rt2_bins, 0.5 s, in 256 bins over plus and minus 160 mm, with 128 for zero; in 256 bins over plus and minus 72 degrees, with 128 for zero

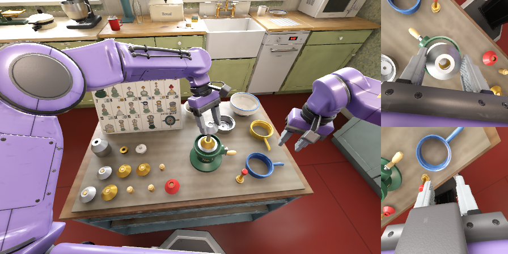R 422 -302 234, 0 0 -100, -36 -93 0, 40. L 478 -46 237, -33 -29 -90, -66 75 0, 57. Base. Camera 128 4 641, 65 4 -76, 6 -100 0

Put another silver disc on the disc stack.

0 128 128 128 128 128 128 148 127 128 109 128 128 128 127 128 128 128
